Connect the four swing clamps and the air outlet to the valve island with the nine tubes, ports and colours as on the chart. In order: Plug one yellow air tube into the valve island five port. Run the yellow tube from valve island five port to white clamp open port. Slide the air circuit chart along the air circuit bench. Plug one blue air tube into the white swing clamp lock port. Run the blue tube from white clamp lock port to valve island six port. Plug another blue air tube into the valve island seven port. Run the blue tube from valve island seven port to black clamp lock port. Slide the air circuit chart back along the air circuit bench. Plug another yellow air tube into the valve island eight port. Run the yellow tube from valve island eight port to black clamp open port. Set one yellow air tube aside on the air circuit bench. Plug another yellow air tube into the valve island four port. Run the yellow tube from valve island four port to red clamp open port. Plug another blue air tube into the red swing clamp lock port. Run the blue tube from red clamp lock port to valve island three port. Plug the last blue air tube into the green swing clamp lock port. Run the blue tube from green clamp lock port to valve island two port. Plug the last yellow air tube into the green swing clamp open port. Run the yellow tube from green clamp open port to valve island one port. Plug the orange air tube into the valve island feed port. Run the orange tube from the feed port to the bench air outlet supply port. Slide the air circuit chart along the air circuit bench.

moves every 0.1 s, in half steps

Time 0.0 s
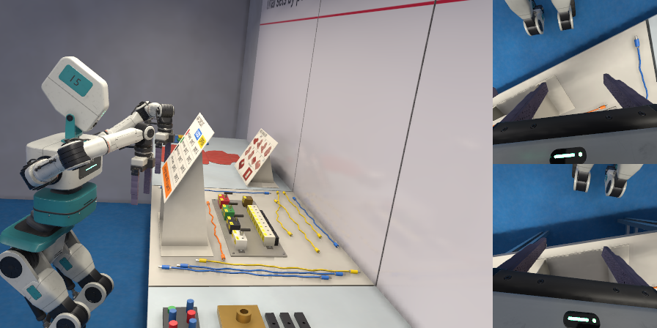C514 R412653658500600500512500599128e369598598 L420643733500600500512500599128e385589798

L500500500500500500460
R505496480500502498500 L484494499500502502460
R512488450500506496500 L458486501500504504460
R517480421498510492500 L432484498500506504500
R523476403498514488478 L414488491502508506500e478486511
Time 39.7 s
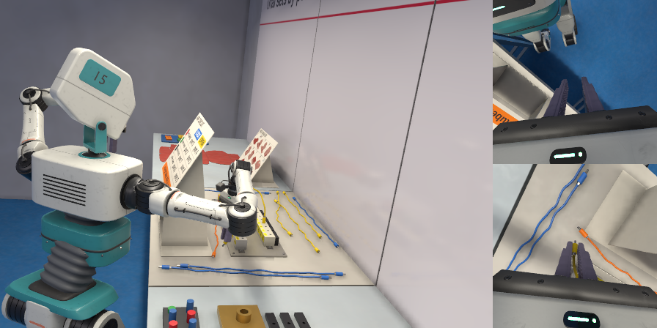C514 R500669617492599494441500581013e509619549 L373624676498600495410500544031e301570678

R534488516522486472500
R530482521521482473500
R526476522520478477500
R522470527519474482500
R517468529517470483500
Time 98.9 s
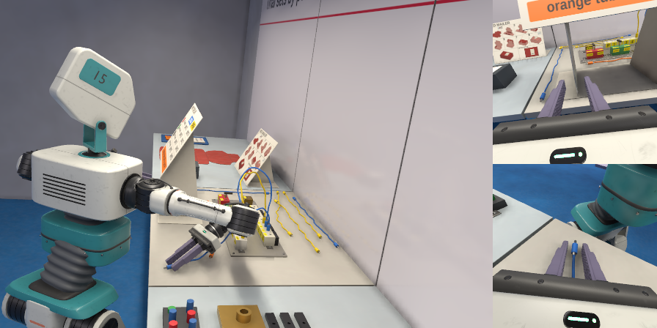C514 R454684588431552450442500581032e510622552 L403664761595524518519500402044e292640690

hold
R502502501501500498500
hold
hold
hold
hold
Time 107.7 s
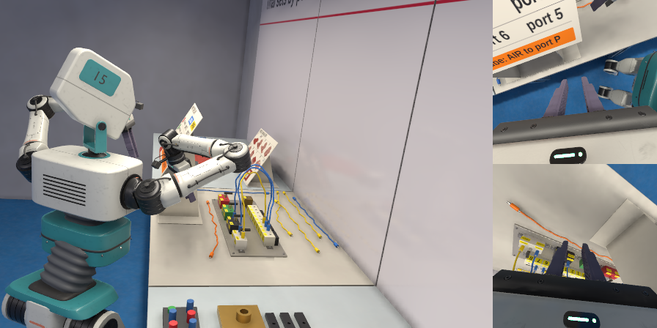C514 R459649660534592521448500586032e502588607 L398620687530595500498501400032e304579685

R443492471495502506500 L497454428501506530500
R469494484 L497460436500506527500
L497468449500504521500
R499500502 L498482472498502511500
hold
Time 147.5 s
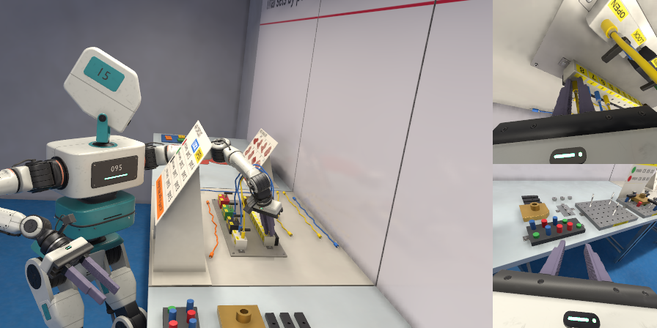C514 R430659496583547468464500407044e302619530 L543673652527588539417500556013e486603689

hold
hold
L502508498
L502500500
L500498500
L500498500498500502510
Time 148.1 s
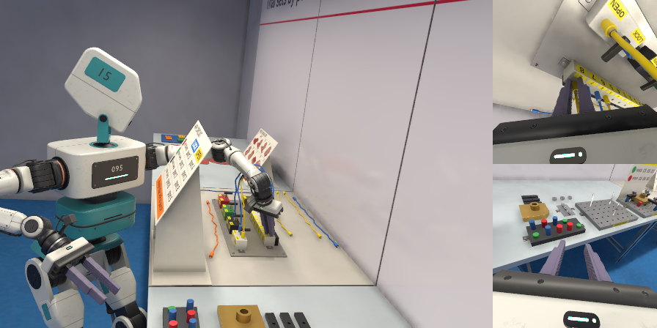C514 R431659496582547468464500407044e302619531 L543673652526589538417500556013e486603689

L500498498500500500508
hold
hold
L500496500
L492482488
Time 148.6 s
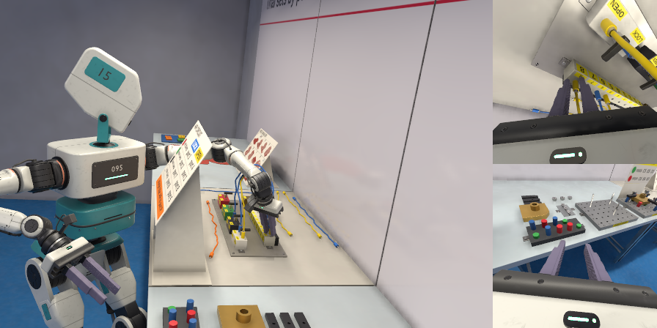C514 R431659496582547468464500407044e302619531 L543672651526589539417500556021e486602689

L482462476500498502500
L477444473495490503500
L478434477493482505500
L478428485491474506500
L479426492487466505500
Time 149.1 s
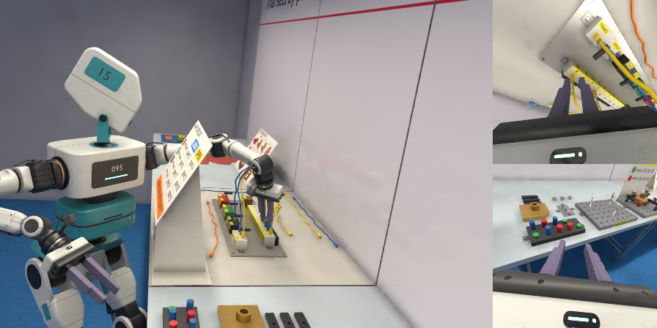C514 R431659496582547468464500407044e302619531 L537655646516592536409500542021e484597684

L484428497487464505500
L488436500487466505500
L495446503485466503500
L500456510483466503500
L507470518481466502500
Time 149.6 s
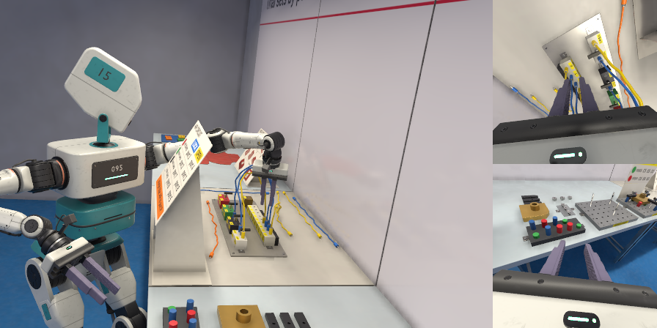C514 R431659496582547468464500407044e302619531 L535640647502597525401500511021e482592682

L514478523482468500500
L519486528482468500500
L520492531482468498505
L522494531482468498500
L524492531480468496500
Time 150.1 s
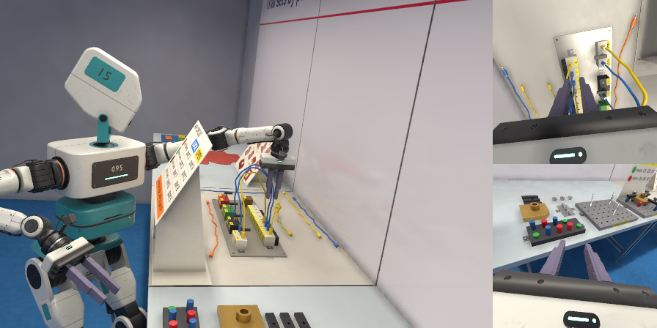C514 R431659496582547468464500407044e302619531 L540636654498600507402499480024e483592690

L524492531481466494500
L524492531481468494500
L526492532483468493500
L526492532484468491500
L526490532484468491500
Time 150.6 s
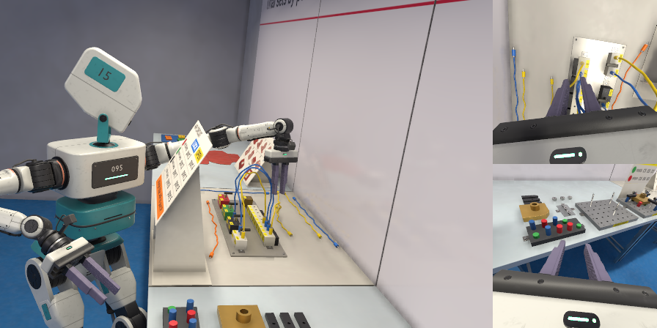C514 R431659496582547468464500407044e302619531 L547634663506599490413500451026e483593705

L526492534484468491506
L526494534484466489500
L525496536486466487500
L522498535486468487500e483508562
L518502534488470489500
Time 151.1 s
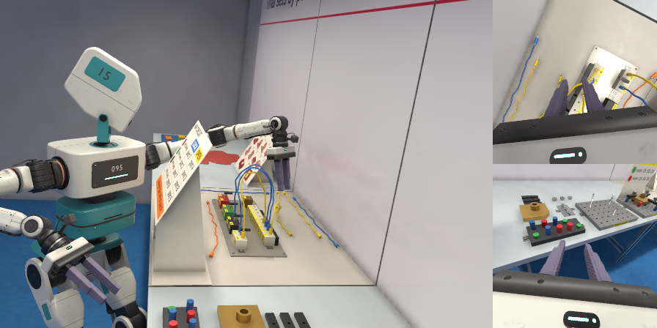C514 R431659496582547468464500407044e302619531 L554633673521596481432500426032e480595720

L512502523493480495500
hold
hold
hold
hold
hold
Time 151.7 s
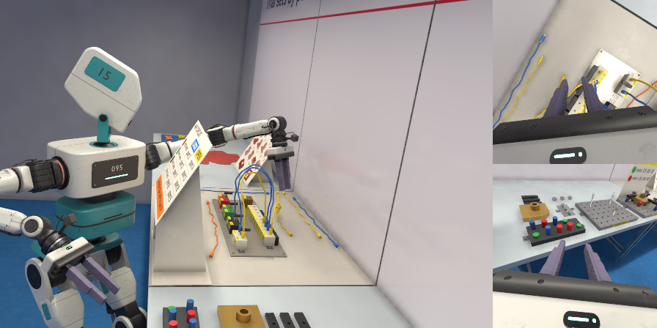C514 R431659496582547468464500407044e302619530 L555633675523595480437499422032e479596724

hold
L507504518497486493500
L511508535492470488500
L514512544492464488500
L512516543494464489500
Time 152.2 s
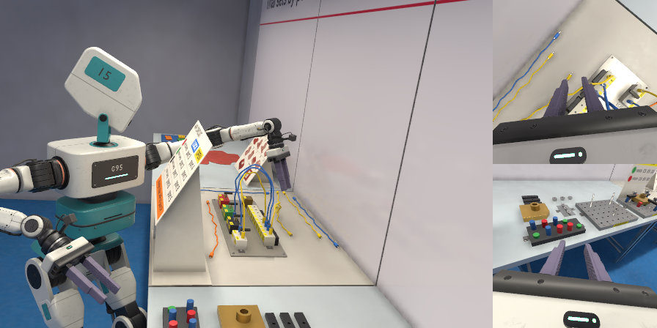C514 R431659496582547468464500407044e302619530 L557635682535592482455500411032e476599732

L510518543495464487500
L505522544495464487500
L503526546496464489500
L501528547498464489500
L499528547500464490500
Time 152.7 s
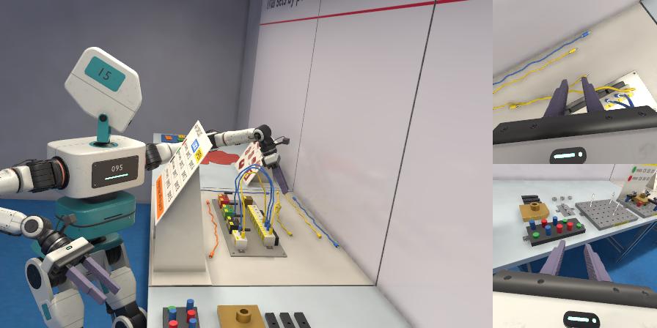C514 R431659496582547468464500407044e302619530 L558642694549587494487500401032e471607743

L499530547500464490500
L498532549500464490500
L498532551500464490500
L498530549502464490500
L496528548502464490500
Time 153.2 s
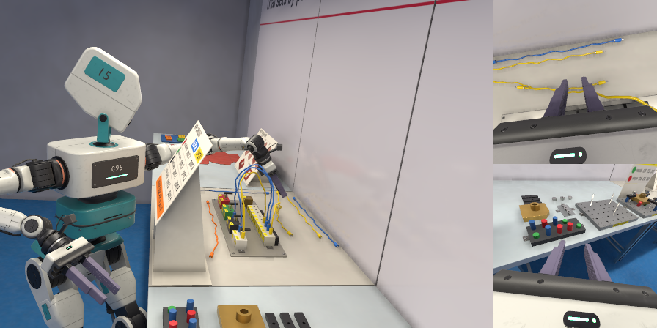C514 R431659496582547468464500407044e302619530 L558649706557582510518500402032e467613749

L494530550502464490500
L496530550504464491500
L496530550506464491500
L496528550506464491500
L495530554506462491500
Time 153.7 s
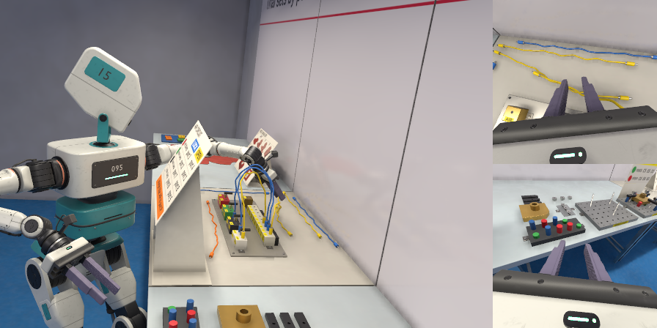C514 R431659496582547468464500407044e302619530 L557658721556575535553500415032e466615750

L497530556508464491500
L500530561508464491500
L501530564508464489500
L503530568510464490500e511494486
L504528570512466492500e516490481
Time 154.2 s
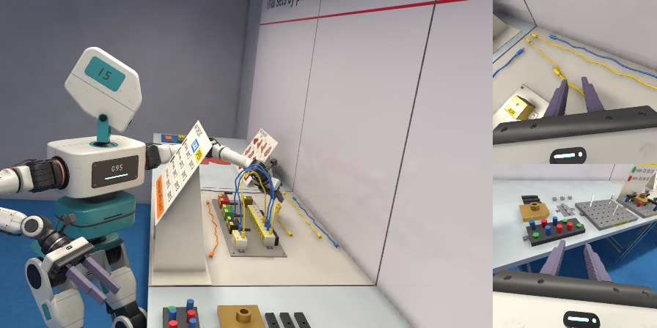C514 R431659496582547468464500407044e302618530 L557666739546566559579500438032e468616748

L506528573512466492500
L506530573514466493500
L505530575514466493500
L506528573513466495500
L505522558511472496500
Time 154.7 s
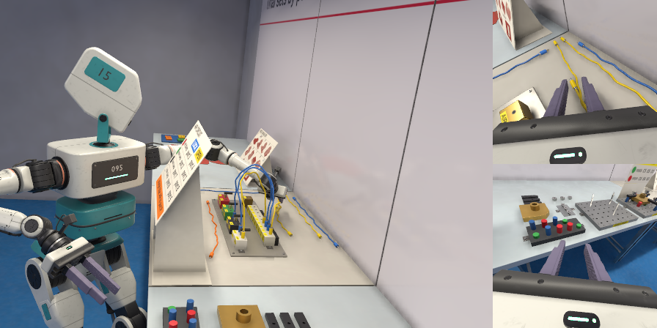C514 R431659496582547468464500407044e302619530 L559674759528556578594500467032e475615739

L502514539509480496500
L500508520e508510489
Le500508502
L500500502500500500500
hold
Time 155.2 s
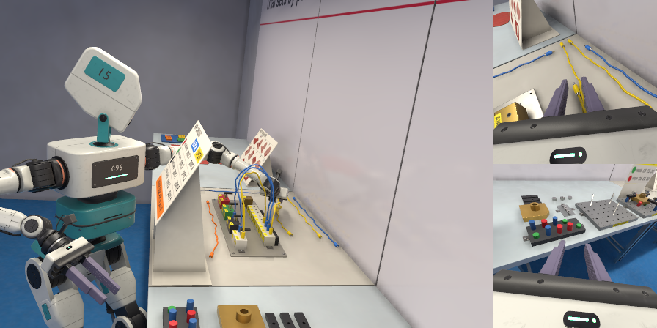C514 R431659496582547468464500407044e302618530 L559676763523553582596500473032e477617736

hold
L503518507
L505536513
L504540511
L503532505
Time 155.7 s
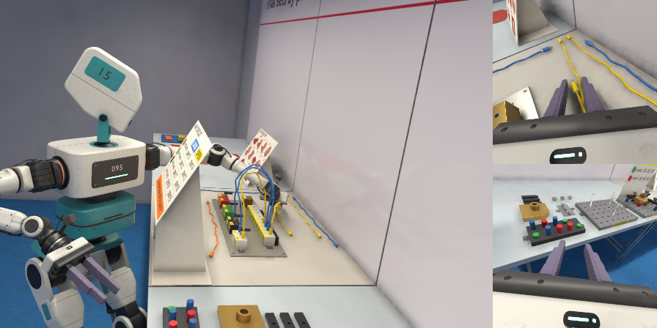C514 R431659496582547468464500407044e302618530 L560682765523553582596500473032e478619734

L500520502
L500510500
L500504500
hold
L500504500500500500468
hold
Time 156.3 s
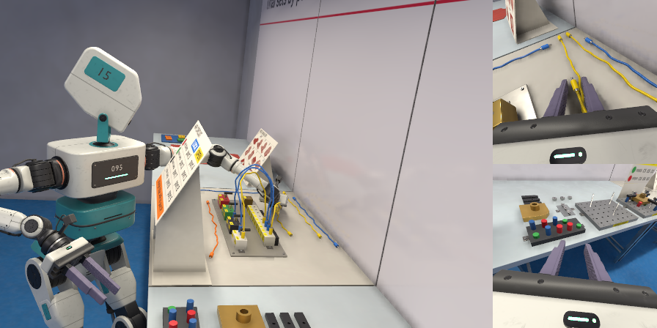C514 R431659496582547468464500407044e302618530 L560684765523553582596500473032e479620733

hold
hold
hold
hold
hold
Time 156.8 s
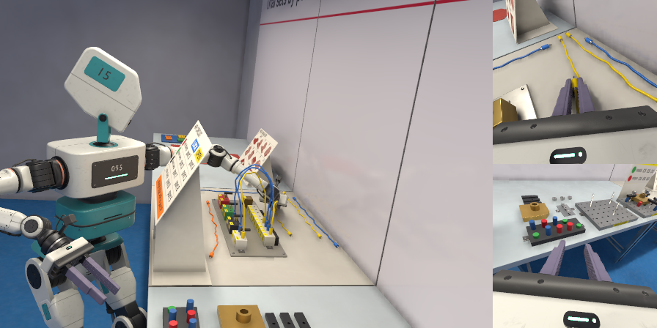C514 R431659496582547468464500407044e302618530 L560684765523552582596500473013e479620733

hold
hold
hold
L501476496498504502500
L500448488496508501500
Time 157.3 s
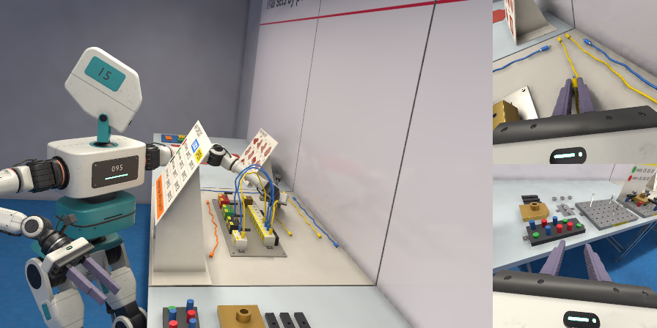C514 R431659496582547468464500407044e302618530 L560681764525553581596500471013e478619734

L495426473493516503500
L493418454491526504500
L491416443491532504500
L491416441491534506500
L492418439491536506500
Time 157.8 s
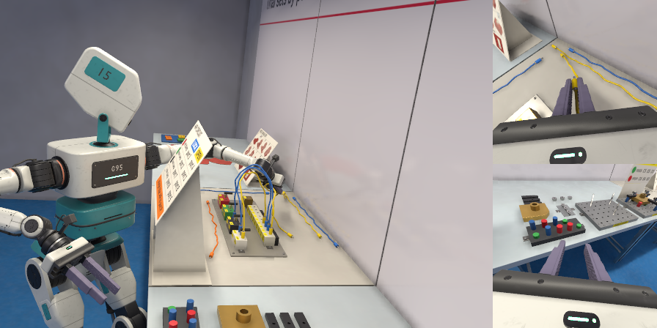C514 R431659496582547468464500407044e302618530 L558659750543562566584500446013e468616748

L490420439491536506500
L488424440490536508500
L488430440492534509500
L489438443494534509500
L487444444495536507500
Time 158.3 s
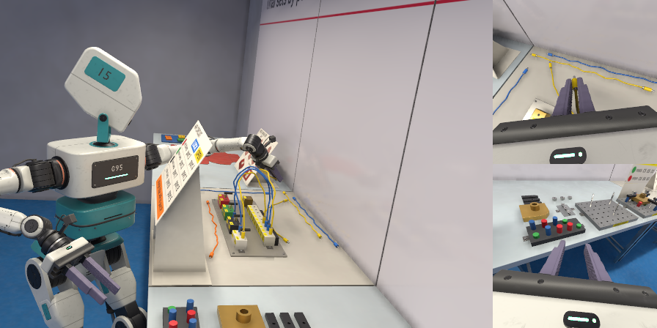C514 R431659496582547468464500407044e302618530 L554639734557569544561501421013e464616752

L486450446495538507500
L484456450495536507500
L484462450494536509500
L484464450496536509500
L481464451496536507500
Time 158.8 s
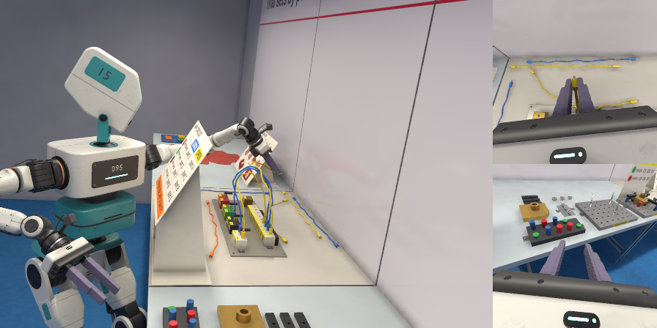C514 R431659496582547468464500407044e302618530 L550628720563575520530500405013e462615753

L481464451498536508500
L481464451498538508500
L482464449498538510500
L479464451498536510500
L479464453500536508500
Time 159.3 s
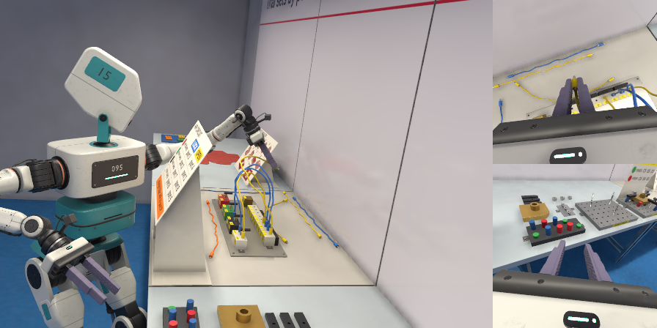C514 R431659496582547468464500407044e302618530 L544618707559580498496500400013e464612752

L479464451500536508500e504472491
L479464451500536508500e507470487
L477462453500536508500
L477466453502538509500
L478464455502538509500
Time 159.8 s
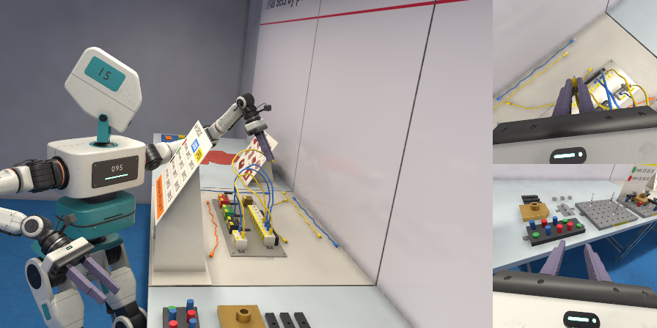C514 R431659496582547468464500407044e302619530 L538608694549585479461500408013e467604747

L477464454503536507500
L477464454505536507500
L477464454505536507500
L477464454505536507500
L476464456505536505500
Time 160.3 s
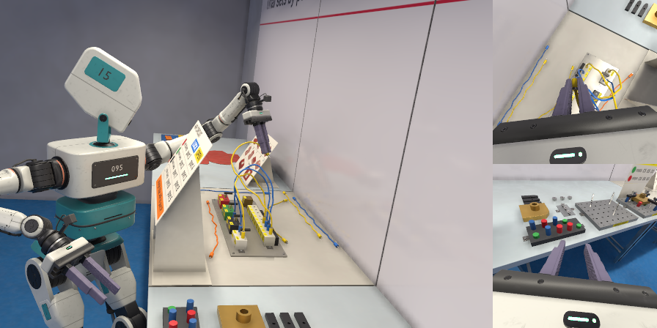C514 R431659496582547468464500407044e302619530 L531598682534589469432500426013e471595738

L476464458507536505500
L475468460507536505500e504456460
L477474463507536505500e500454461
L480478469507534505500e495458464
L487486483505522503500e496472477
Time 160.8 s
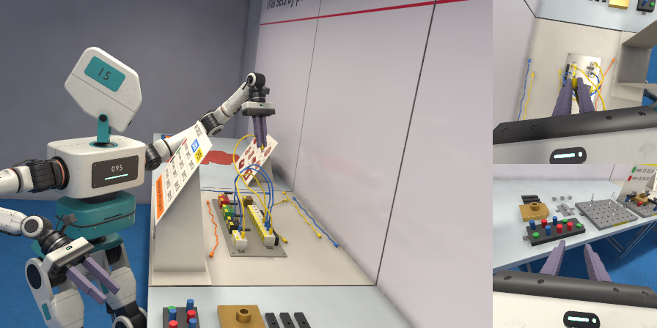C514 R431659496582547468464500407044e302619530 L525591672518592466412500452013e471583727

L495496495
hold
hold
hold
L492496490504514503500
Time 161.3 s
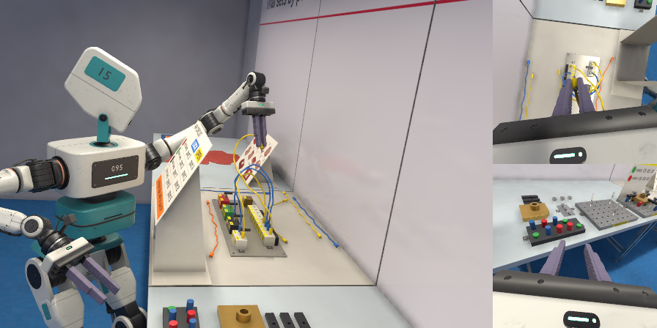C514 R431659496582547468464500407044e302618530 L525591672518593466412500453013e471582726

L481492482509530504500e492468470
L477494481513536505500e482456468
L476498487514536503500e481458474
L479506494514534503500e482464478
L482514498514534503500e483470482
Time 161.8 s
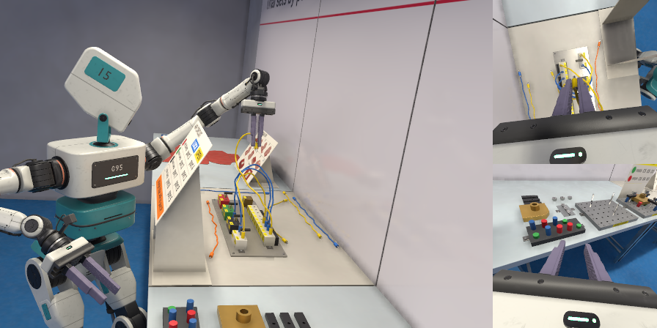C514 R431659496582547468464500407044e302618530 L519591668504597475401500486013e468572719

L481520502514534503500e486478487
L480524506516534501500e489486492
L482528511516534499500e492492500
L483532513518534500500e495498505
L485536515517534497500
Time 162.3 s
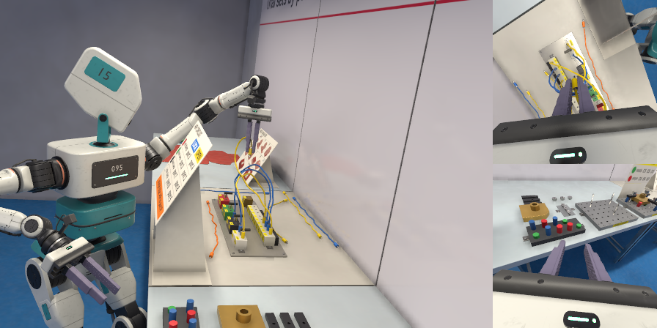C514 R431659496582547468464500407044e302618530 L514598670498599490402500518013e465569718

L485536515517534497500
L485534515517532495500
L487534514517532495500
L487534514516534493500
L487534514516534493500
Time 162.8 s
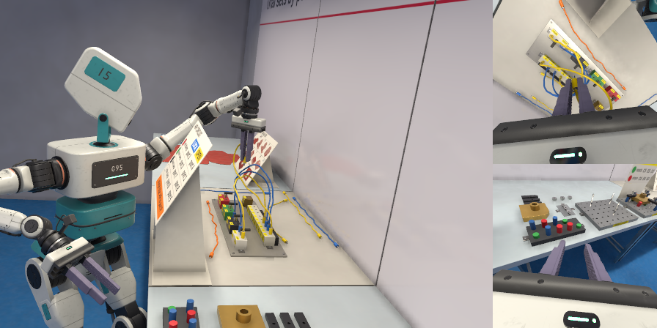C514 R431659496582547468464500407044e302618530 L510608675503600506413500548013e465572723

L487532514514534493500
L489532514514532491500
L489534514514532491500
L489534512512534490500
L490534510511534488500e506532530
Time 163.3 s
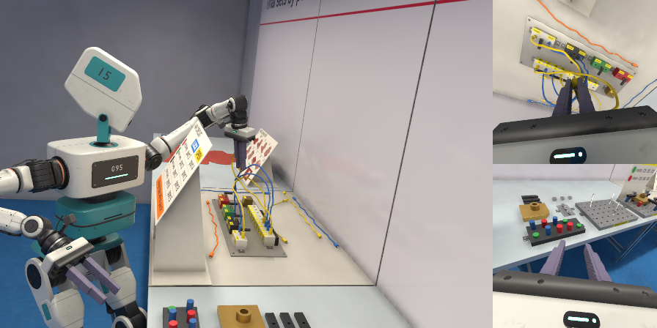C514 R431659496582547468464500407044e302618530 L508616678515598515430500571013e465576730

L490536508511532488500e509538528
L493540507511532488500
L495544503511534488500
L498550498509536487500e507542526
L499556494506534489500e511550525
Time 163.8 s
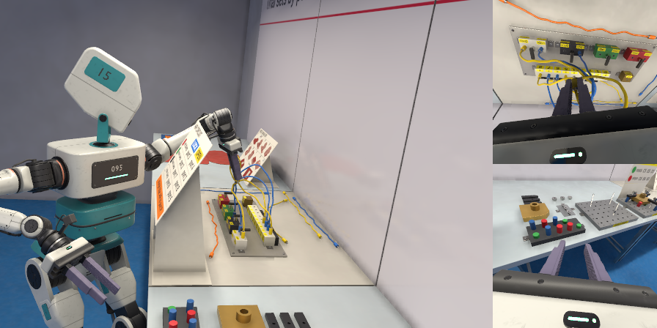C514 R431659496582547468464500407044e302619530 L506629679534593516459500591013e467587738

L502560490504534489500e505546527
L505564487502536488500
L505568485502536488500
L507572483502534488500
L508572481500534488500
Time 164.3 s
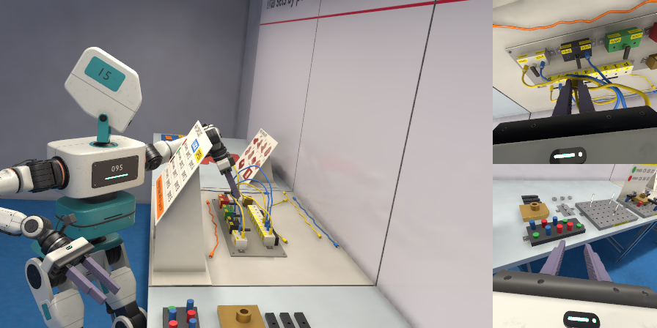C514 R431659496582547468464500407044e302619530 L508648675548588505491500600013e467600745

L506570481500534490500
L503564486500524492500
L500560492499514496500e494544517
L499556496498506498500e498536508
L500548500
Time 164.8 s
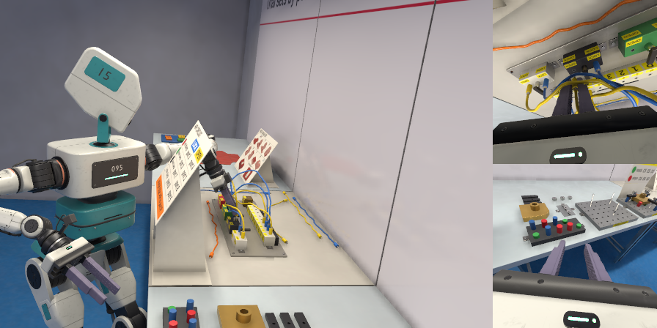C514 R431659496582547468464500407044e302619530 L508664672553585496507500600013e466612749

L500526500
L500508500
hold
hold
hold
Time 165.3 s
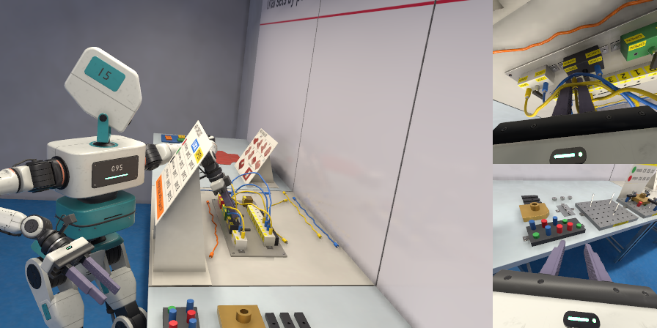C514 R431659496582547468464500407044e302618530 L508666672553585496507500600013e466613750

hold
hold
hold
L502504500
L504508501
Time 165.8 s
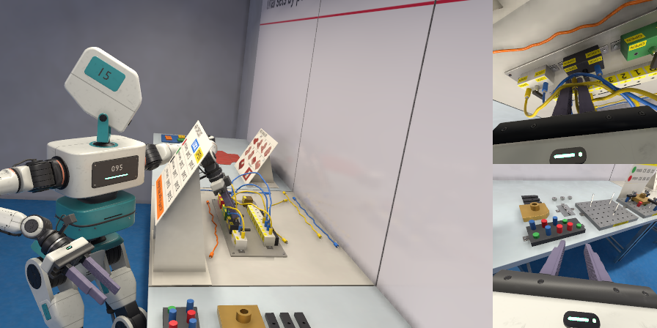C514 R431659496582547468464500407044e302618530 L508667672553585496507500600013e466613750

L502510500
L500510500
L500512500
L500512500
L500508500
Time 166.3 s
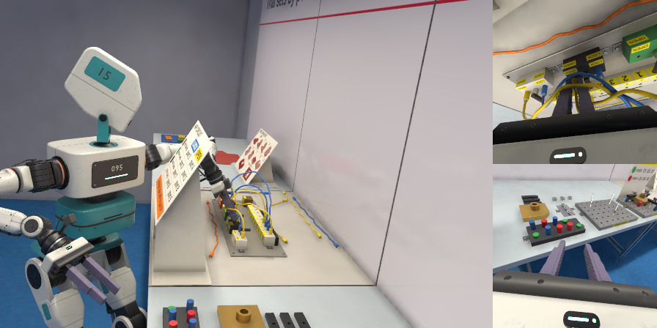C514 R431659496582547468464500407044e302618530 L509669672553585496507500600013e466613750

L500506500
hold
hold
hold
hold
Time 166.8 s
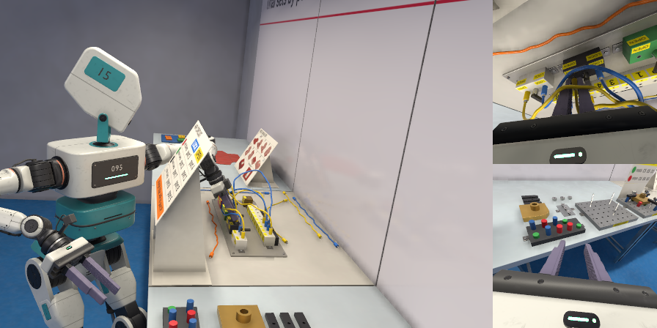C514 R431659496582547468464500407044e302618530 L509669672553585496507500600013e466613750

L500514500
L500524500
L500532500
L500536500
L500538500501502506500
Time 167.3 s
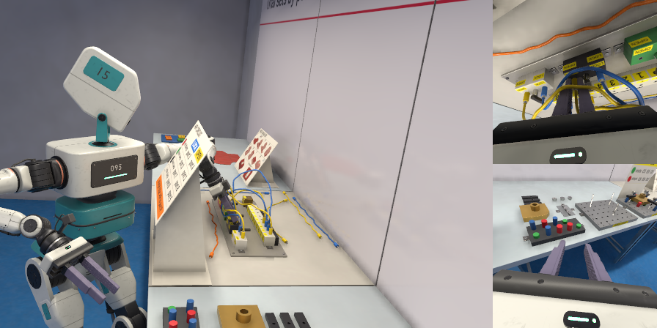C514 R430658496583547468464500407044e302618530 L509671672556583496507500600013e466614750

hold
L498528502
L496514501
hold
hold
hold
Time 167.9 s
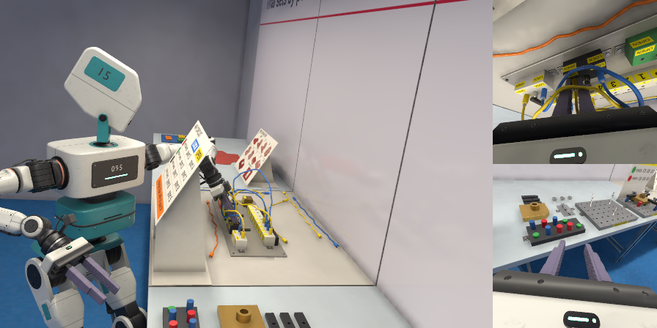C514 R431659496582547468464500407044e302618530 L509672672554584496507500600013e466614750

hold
L496506501
L496500501
L496498501
L496498501500500502510
L496498501500500500508
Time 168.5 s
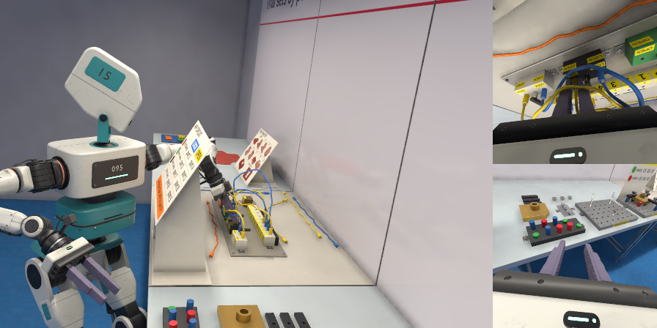C514 R431659496582547468464500407044e302619530 L509672672553585495508501600013e466614750

hold
hold
L495496505
L485484503
L475468505
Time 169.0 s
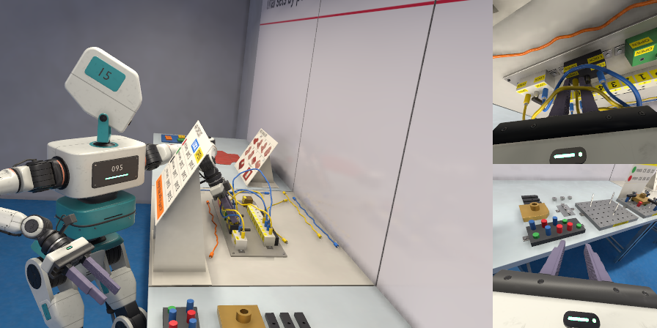C514 R431659496582547468464500407044e302618530 L508671672553585495508501600020e466614750

L471454504502504500500
L475448503502508500500
L482438498500518498500
L491432496499528496500
L495428495499532496500
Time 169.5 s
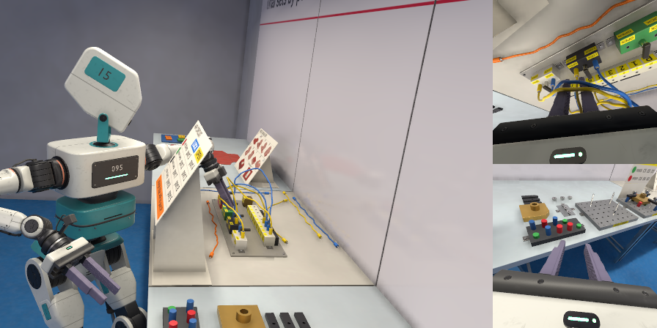C514 R431659496582547468464500407044e302618530 L502655672553584488521501598020e462616753

L496426497499532496500
L498426498499530496500
L500428500499526496500
L504426509499518496500
L510424522500510498500
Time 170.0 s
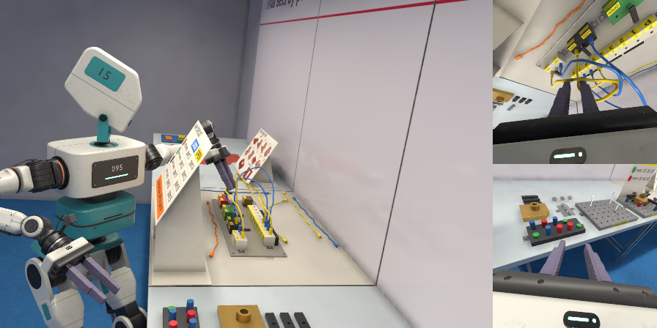C514 R431659496582547468464500407044e302618530 L502635672551582474545500589021e460617756

L519420536500498500500
L529418551500488500500
L537422560502480502500
L541428568502474502500
L553442572502470500500
